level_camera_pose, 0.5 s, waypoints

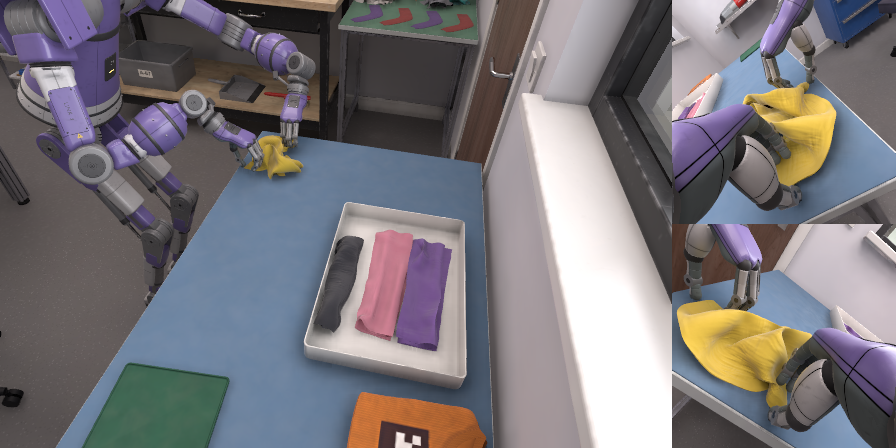R -228 744 1023, 15 99 -3, 97 -15 -18, 26, tips 14 25 125, 21 67 125, 4 66 125, -13 67 122. L -123 746 1157, -1 100 -7, 17 7 98, 36, tips 15 -21 125, 21 -71 125, 4 -72 125, -13 -72 122. Base. Camera 762, 2 69 72, 100 -3 0
R443686506515599497597485482026t500500500i500500500m500500500r500500500 L469686539499600493517507598036t500500500i500500500m500500500r500500500 B500500500

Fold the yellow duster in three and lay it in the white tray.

R444686505515599497597485482009t500510499i500492500m500490499r500490500 L469687538499600493517507598019t500491499i500510500m500510500r500510500
